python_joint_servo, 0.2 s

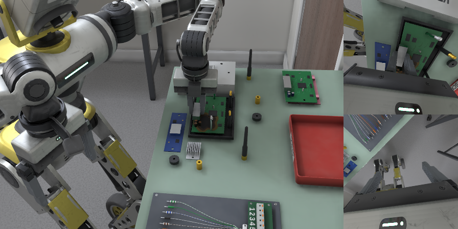R joints 131 60 -95 124 -56 103 -113, 301 -221 213, 0 0 -100, 0 -100 0, 110. L joints 88 67 -87 139 -90 91 8, 294 222 32, 0 0 -100, 90 44 0, 19. Torso joints 285. Base. Camera 733 -459 725, -46 60 -66, 82 56 -7
right.servo_j([2.281, 1.049, -1.664, 2.164, -0.978, 1.799, -1.973])
right.gripper.move(0.110)
left.servo_j([1.536, 1.173, -1.524, 2.424, -1.571, 1.589, 0.131])
left.gripper.move(0.019)
torso.move(0.285)
base.move(0.000, 0.000, 0.000)

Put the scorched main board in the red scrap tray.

left.servo_j([1.558, 1.172, -1.503, 2.423, -1.534, 1.610, 0.133])
left.gripper.move(0.009)
